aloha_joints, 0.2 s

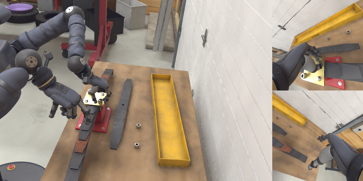R joints 108 62 -67 109 -96 99 -135, 492 -289 320, 0 0 -100, 100 0 0, 96, tips 15 -12 123, 23 106 124, 6 106 125, -10 40 66, -21 39 60. L joints 125 19 -118 110 82 -80 115, 519 74 146, 0 0 -100, -89 -46 0, 27, tips 15 -26 124, 24 -68 126, 6 -68 125, -10 -41 64, -22 -40 57. Torso joints 600. Base. Camera 730 -985 892, -4 85 -53, 99 10 8
[2.183, 0.330, -2.066, 1.917, 1.431, -1.390, 2.006, 0.28, 0.015, -0.026, 0.124, 0.024, -0.068, 0.126, 0.006, -0.068, 0.125, -0.010, -0.041, 0.064, -0.022, -0.040, 0.057, 1.892, 1.084, -1.175, 1.910, -1.677, 1.720, -2.353, 1.00, 0.015, -0.012, 0.123, 0.023, 0.106, 0.124, 0.006, 0.106, 0.125, -0.010, 0.040, 0.066, -0.021, 0.039, 0.060, 0.600, 0.000, 0.000, 0.000]

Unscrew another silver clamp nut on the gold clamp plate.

[2.176, 0.503, -2.066, 2.015, 1.301, -1.125, 1.579, 0.28, 0.015, -0.027, 0.124, 0.024, -0.067, 0.125, 0.006, -0.068, 0.125, -0.010, -0.041, 0.065, -0.022, -0.040, 0.058, 1.892, 1.083, -1.176, 1.909, -1.679, 1.720, -2.353, 1.00, 0.015, -0.012, 0.123, 0.023, 0.106, 0.124, 0.006, 0.106, 0.125, -0.010, 0.040, 0.067, -0.021, 0.039, 0.060, 0.600, 0.000, 0.000, 0.000]
